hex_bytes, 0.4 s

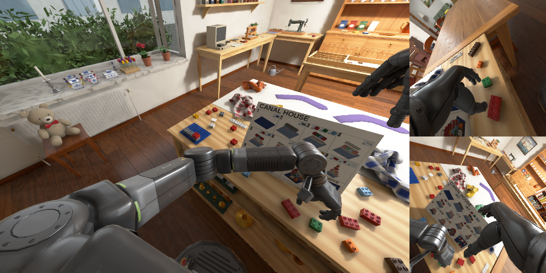R 356 161 252, 0 100 0, 25 0 97, 96, tips 15 -12 123, 21 106 124, 4 106 125, -13 107 122, -28 104 102. L 353 510 160, -1 100 0, -84 -1 55, 54, tips 15 -12 124, 24 -81 126, 6 -81 125, -10 -40 66, -22 -39 59. Base. Head 25 42. Camera 594, -2 70 71, 100 2 0

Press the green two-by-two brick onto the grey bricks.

7FC7FC80080080080000080080080080080080080080080080080080080080080085F60A9407F97F5936700800800800800800800800800800800800800800800800800800800800800
